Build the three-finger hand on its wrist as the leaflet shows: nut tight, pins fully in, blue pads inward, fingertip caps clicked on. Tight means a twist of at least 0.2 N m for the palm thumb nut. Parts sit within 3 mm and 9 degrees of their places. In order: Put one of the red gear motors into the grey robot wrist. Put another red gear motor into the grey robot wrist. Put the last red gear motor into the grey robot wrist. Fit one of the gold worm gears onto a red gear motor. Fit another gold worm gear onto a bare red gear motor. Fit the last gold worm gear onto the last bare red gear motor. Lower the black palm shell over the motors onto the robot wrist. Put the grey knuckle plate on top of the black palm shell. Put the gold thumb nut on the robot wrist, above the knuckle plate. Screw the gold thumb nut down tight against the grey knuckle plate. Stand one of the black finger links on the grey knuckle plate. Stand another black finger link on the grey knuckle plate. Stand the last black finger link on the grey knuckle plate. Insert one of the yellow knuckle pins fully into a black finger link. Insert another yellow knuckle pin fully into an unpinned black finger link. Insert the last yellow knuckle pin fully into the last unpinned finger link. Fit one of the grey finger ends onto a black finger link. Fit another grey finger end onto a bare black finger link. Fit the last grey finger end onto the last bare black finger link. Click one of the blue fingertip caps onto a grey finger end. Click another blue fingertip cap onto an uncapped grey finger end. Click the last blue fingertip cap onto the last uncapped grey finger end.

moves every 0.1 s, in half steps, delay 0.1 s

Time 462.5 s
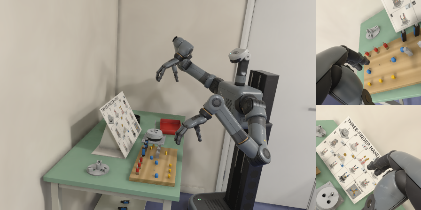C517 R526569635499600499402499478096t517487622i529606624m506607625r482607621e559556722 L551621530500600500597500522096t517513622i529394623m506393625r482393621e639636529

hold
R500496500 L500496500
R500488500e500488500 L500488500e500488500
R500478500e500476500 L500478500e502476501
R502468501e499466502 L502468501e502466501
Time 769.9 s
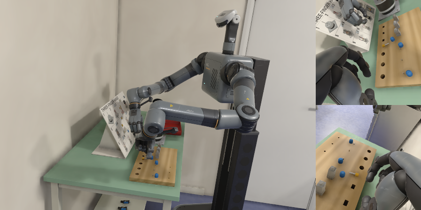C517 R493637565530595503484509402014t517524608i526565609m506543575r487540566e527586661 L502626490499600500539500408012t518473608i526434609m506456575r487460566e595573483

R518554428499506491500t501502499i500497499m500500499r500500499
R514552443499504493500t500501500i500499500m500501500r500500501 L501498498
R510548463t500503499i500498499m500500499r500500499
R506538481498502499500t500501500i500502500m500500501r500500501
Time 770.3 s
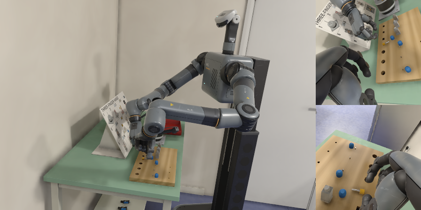C517 R497649550537593503481510402011t517526607i526564609m506544574r487540567e529588646 L502625488499600500538500408012t518473608i526434609m506456575r487460566e594573482

R500526494
R500516500i500502501
R499508502
hold
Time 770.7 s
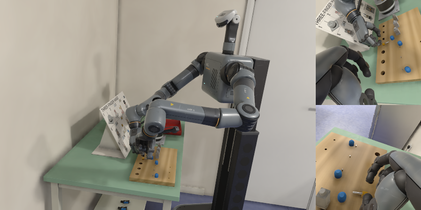C517 R497654549537593502481510402011t517527607i526566609m506544575r487540567e531589644 L502625488499600500538500408012t518473608i526434609m506456575r487460566e594573482

hold
R500504500
R500512500
R500522500
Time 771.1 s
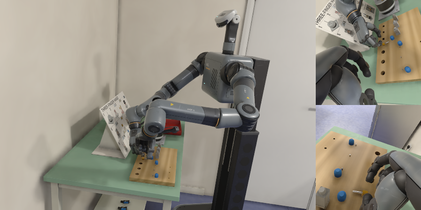C517 R497655549537593502481509402011t517527607i526566609m506544575r487540567e531589644 L502625488499600500538500408012t518473608i526434609m506456575r487460566e594573482

R500528500
R500526500500498500500
R500522500
R501514498
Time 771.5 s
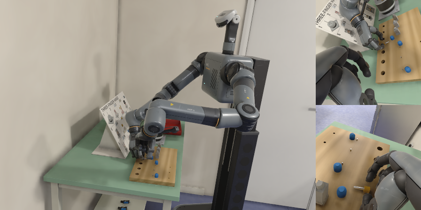C517 R497661549537593502481510402011t517527607i526566609m506544575r487540567e532589641 L502625488499600500538500408012t518473608i526434609m506456575r487460566e594573482

R500510500
hold
hold
R500500500
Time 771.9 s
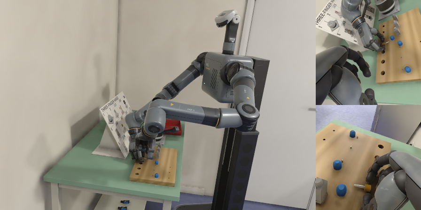C517 R497662549537593502481509402011t517527607i526566609m506544575r487540567e532589640 L502625488499600500538500408012t518473608i526434609m506456575r487460566e594573482

hold
hold
hold
R503502499
R503504499
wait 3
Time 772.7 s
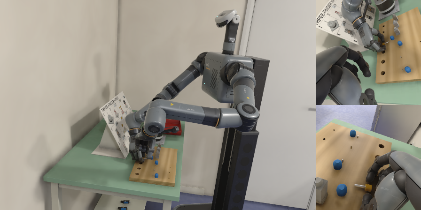C517 R497663548537593502481509402011t517527607i526565609m506544575r487540567e533589639 L502625488499600500538500408012t518473608i526434609m506456575r487460566e594573482

R500502500
hold
hold
R499502502
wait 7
Rt500504500i500495500
hold
Rt500504500i500495500
R500500500i500495500
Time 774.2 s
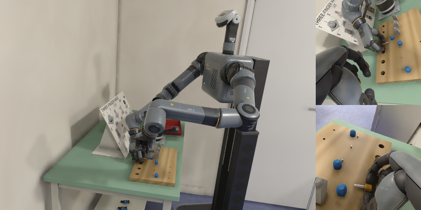C517 R497663548537593502481509402006t517530607i525561609m506544575r487540567e533589639 L502625488499600500538500408012t518473608i526434609m506456575r487460566e594573482

Rt500502500i500495500
Ri500495500
Rt500503500i500495500
Rt500499500i500499500
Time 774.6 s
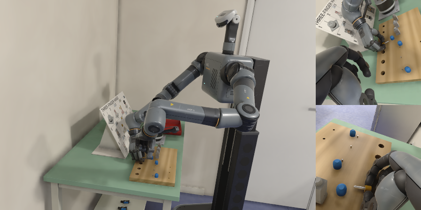C517 R497663548537593502481509402001t518532607i525556609m506544575r487540567e533589639 L502625488499600500538500408012t518473608i526434609m506456575r487460566e594573482

Rt500502499i500499498m500500498r500500498
Ri500498498m500500497r500500497
Rt501504499i500497499
Rt500502500i500498500m500500497r500500497
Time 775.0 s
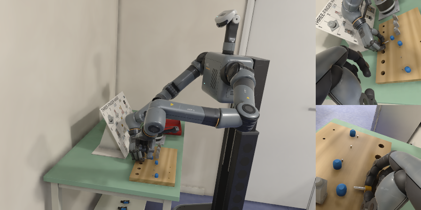C517 R497663548537593502481510402001t517532607i525555608m506544573r487540565e533589639 L502625488499600500538500408012t518473608i526434609m506456575r487460566e594573482

Rm500500497r500500497
Rm500500497
Rr500501498
R500498500
